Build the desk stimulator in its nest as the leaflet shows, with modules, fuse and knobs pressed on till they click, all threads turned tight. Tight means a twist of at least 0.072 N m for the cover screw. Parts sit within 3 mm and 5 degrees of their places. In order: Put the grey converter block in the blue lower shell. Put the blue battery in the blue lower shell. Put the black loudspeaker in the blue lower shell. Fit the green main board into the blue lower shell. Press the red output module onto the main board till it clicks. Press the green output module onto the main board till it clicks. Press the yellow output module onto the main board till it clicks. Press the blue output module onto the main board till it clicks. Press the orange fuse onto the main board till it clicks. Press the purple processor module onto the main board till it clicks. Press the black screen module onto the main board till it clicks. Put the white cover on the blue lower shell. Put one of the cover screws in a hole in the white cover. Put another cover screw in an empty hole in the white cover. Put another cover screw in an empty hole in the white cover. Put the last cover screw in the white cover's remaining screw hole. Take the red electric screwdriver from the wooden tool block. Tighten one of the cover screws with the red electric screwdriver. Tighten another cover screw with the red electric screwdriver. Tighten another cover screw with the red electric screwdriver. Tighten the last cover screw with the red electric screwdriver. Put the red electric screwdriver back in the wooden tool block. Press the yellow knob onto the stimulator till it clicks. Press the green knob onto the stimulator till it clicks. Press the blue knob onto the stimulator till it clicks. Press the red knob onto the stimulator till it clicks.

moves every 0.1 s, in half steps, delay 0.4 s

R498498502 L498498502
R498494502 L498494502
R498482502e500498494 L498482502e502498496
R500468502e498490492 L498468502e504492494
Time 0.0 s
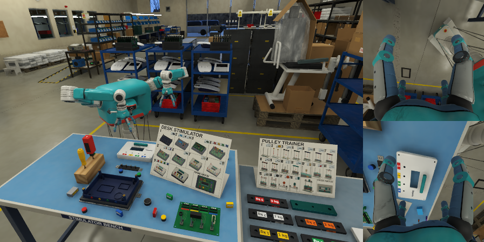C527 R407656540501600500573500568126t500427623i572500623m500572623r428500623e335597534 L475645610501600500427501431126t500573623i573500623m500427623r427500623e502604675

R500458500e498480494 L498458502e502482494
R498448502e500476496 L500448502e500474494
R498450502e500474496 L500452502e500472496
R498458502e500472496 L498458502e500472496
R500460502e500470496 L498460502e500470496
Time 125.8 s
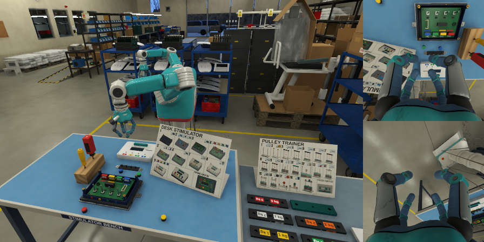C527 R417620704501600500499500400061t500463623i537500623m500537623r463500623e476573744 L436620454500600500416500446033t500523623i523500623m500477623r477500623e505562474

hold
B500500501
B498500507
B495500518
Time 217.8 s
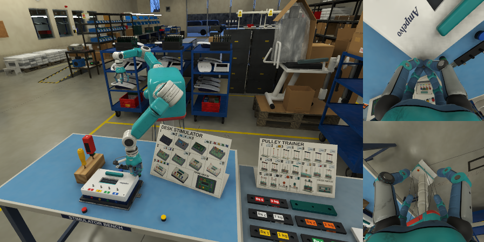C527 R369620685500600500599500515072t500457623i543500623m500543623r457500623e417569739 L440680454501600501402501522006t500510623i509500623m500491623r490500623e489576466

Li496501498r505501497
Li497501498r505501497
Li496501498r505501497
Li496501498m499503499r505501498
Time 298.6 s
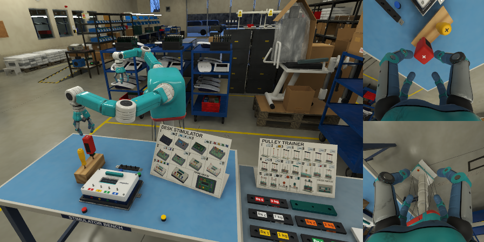C527 R369620685500600500599500515072t500457623i543500623m500543623r457500623e417569739 L367636491499600502482501402058t500536623i535500623m500465623r464500623e435598470

L605496420500452500500t500496499i492500498m500507498r508500498
L605498420500448498500t500486495i480500492m500519492r519500492
L605502418502446498500t500496499i493500498m500508498r508500498
L603510418502444498500t500504502i505500502m500496502r496500502
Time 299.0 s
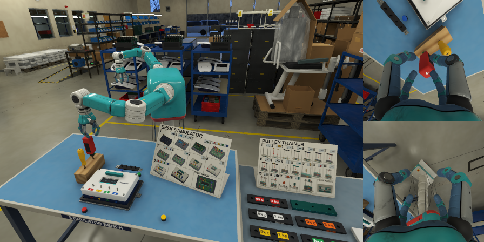C527 R369620685500600500599500515072t500457623i543500623m500543623r457500623e417569739 L381636480499600501497501400042t500527623i528500623m500471623r472500624e448595464

L603522420500446498500t500508503
L599536422498446498500i508500503
L595548426498446500500e544458527
L593560428500446500500
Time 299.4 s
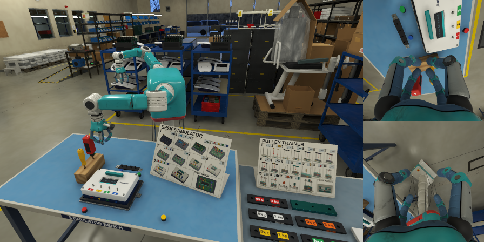C527 R369620685500600500599500515072t500457623i543500623m500543623r457500623e417569739 L404637462499600501536502407021t500518621i515500619m500484620r484500620e474583463

L591564429500446500500
L593566430500446498500
L591566429500446498500
L591568429498446498500
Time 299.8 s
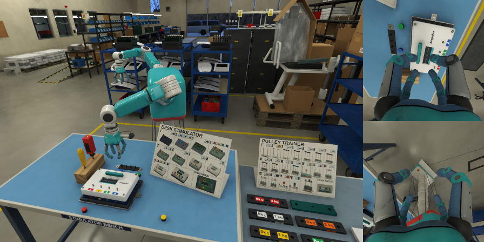C527 R369620685500600500599500515072t500457623i543500623m500543623r457500623e417569739 L425646446499600501570501429037t500525623i525500623m500475623r475500623e488570469

L590568431498446498500
L588566431500446500500
L588566431500448500500
L588566431498450500500
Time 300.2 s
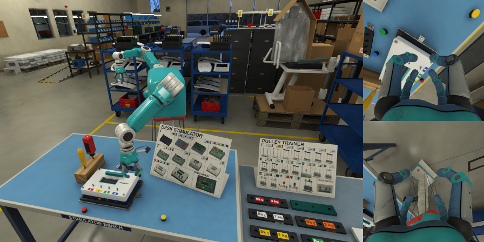C527 R369620685500600500599500515072t500457623i543500623m500543623r457500623e417569739 L444661430499600501593501463037t500525623i525500623m500475623r475500623e490568470

L584562437498458498500
L576554445498470498500
L559542456498482500500
L540530468
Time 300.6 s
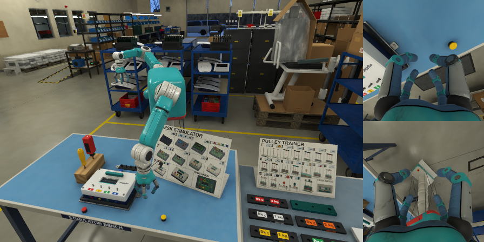C527 R369620685500600500599500515072t500457623i543500623m500543623r457500623e417569739 L464676415499600501600501503037t500525623i525500623m500475623r475500623e487576466

L521516483500498500500
L508504495
hold
hold
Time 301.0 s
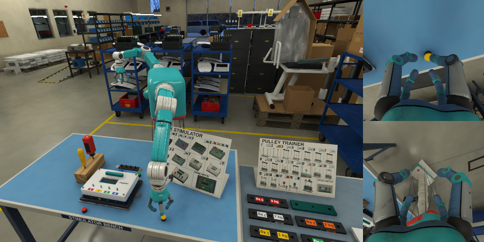C527 R369620685500600500599500515072t500457623i543500623m500543623r457500623e417569739 L478687403500600500597500523037t500525623i525500623m500475623r475500623e484590462

hold
hold
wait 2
L500500500
hold
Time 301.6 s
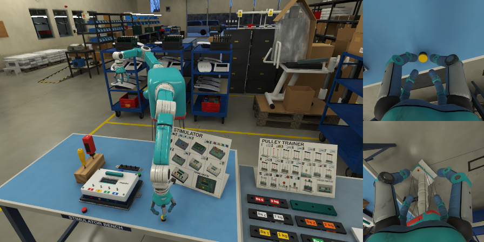C527 R369620685500600500599500515072t500457623i543500623m500543623r457500623e417569739 L480689402500600500597500523037t500525623i525500623m500475623r475500623e483594461

L500498500
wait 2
L500518500
L498538500500502500500
L498540500
L498530500
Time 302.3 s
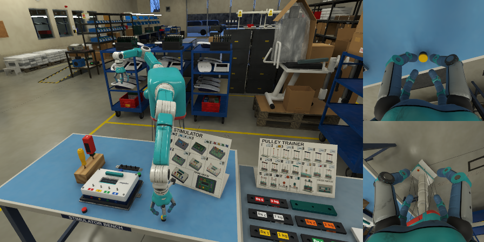C527 R369620685500600500599500515072t500457623i543500623m500543623r457500623e417569739 L480689402500600500597500523037t500525623i525500623m500475623r475500623e483594461

L500516500
L502506500
hold
hold
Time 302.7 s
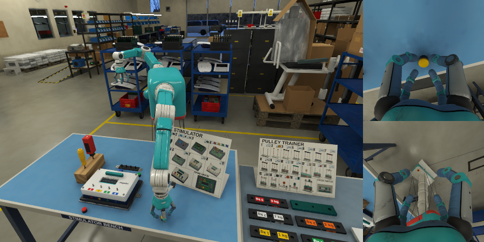C527 R369620685500600500599500515072t500457623i543500623m500543623r457500623e417569739 L479695401500600500597500522037t500525623i525500623m500475623r475500623e482600460

hold
L500500500t500492500i491500500m500509500r509500500
L502502500t500495499i495500498m500506498r506500498
Lt500485494i478500490m500522490r522500490
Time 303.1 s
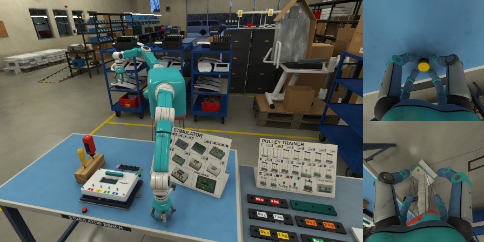C527 R369620685500600500599500515072t500457623i543500623m500543623r457500623e417569739 L479698401500600500597500523037t500525623i525500623m500475623r475500623e482602460

Lt500495500i495500500m500505500r505500500
Lt500500502i504500502m500498502r496500502
L500498500t500491495i486500492m500513493r515500492
Lt500478485i468500476m500531476r532500475
Lt500471476i461500464m500539462r539500463
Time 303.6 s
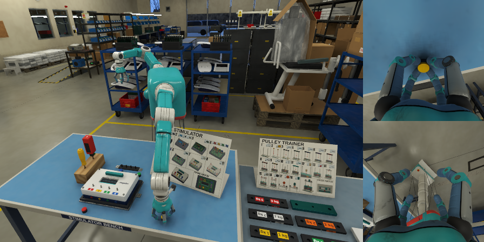C527 R369620685500600500599500515072t500457623i543500623m500543623r457500623e417569739 L480698401500600500597500523019t500517621i516500621m500485620r485500621e482603460

Lt500473478i463500467m500537465r537500466
L498494502i464500468m500536467r536500468
L484474507500502500500t500474479
L463452514500506500500t500474480
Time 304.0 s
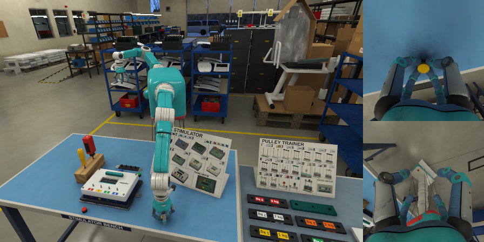C527 R369620685500600500599500515072t500457623i543500623m500543623r457500623e417569739 L480698401500600500597500523016t500515621i515500620m500486620r486500621e482603460

L434440524500524500500
L410438534500542500500
L397440540500552500500
L397442540500556500500
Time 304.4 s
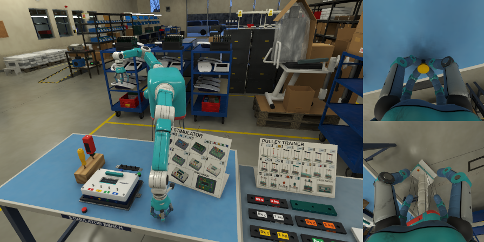C527 R369620685500600500599500515072t500457623i543500623m500543623r457500623e417569739 L477695402500600500598500521015t500514620i515500620m500486620r486500620e482600460

L397444540500556500500
L395446540502556500500
L393454541502558500500
L389464543500558500500
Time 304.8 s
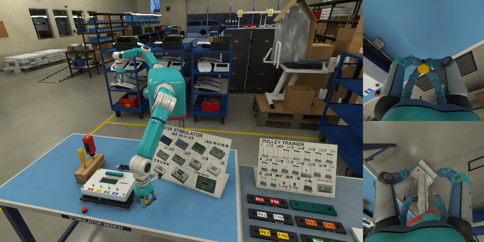C527 R369620685500600500599500515072t500457623i543500623m500543623r457500623e417569739 L457682410500600500599500489015t500514620i515500620m500486620r486500620e482587462

L387474543500556500500
L387484543500556502500
L395492542500550502500
L406500536500538500500t500474479i464499469m500537466r535499469e440528496
